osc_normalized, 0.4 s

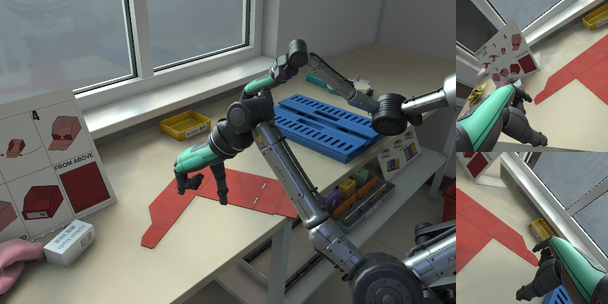R 638 -191 918, -1 0 -100, 100 0 -1, 58, tips 15 -3 125, 16 96 126, 6 44 74, -10 40 66, -21 39 60. L 611 236 946, -1 0 -100, -100 0 1, 52, tips 15 0 126, 15 -91 127, 6 -44 73, -10 -40 65, -21 -39 59. Base. Camera 333 792 1410, 32 -80 -51, -93 -37 0

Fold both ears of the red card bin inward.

[0.237, -0.124, -0.032, 0.000, 0.000, 0.000, -0.07, 0.000, 0.027, -0.001, 0.000, -0.030, -0.001, 0.001, 0.000, -0.006, 0.000, 0.000, 0.007, -0.001, 0.003, -0.002, 0.304, 0.019, -0.217, 0.000, 0.000, 0.000, -0.05, -0.005, -0.047, 0.000, 0.000, 0.032, 0.001, 0.000, 0.000, 0.000, 0.006, 0.000, 0.004, -0.007, 0.000, 0.004, 0.000, 0.000, 0.000]
